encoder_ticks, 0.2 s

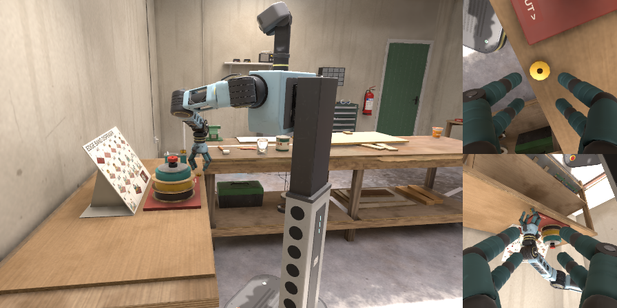R joints 68 97 -61 107 -46 83 17, 388 -334 1166, 7 67 -74, -99 11 0, 46, tips 19 -31 131, 19 31 131, -19 30 131, -19 -31 131. L joints 80 9 -111 73 -93 66 89, 481 13 878, 0 1 -100, 92 40 1, 42, tips 19 29 131, 19 -29 131, -19 -28 131, -19 29 131. Torso joints 794. Base. Camera -480 1018 1322, 58 -77 -26, -80 -60 2
2824,3148,1351,3268,1530,2992,2246,46,19,-31,131,19,31,131,-19,30,131,-19,-31,131,2963,2151,782,2873,987,2795,3065,42,19,29,131,19,-29,131,-19,-28,131,-19,29,131,794,0,0,2048

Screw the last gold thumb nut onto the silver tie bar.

2824,3148,1351,3268,1530,2992,2246,46,19,-31,131,19,31,131,-19,30,130,-19,-31,131,2933,2134,773,2834,978,2774,3051,42,19,29,131,19,-29,131,-19,-29,131,-19,29,131,794,0,0,2048
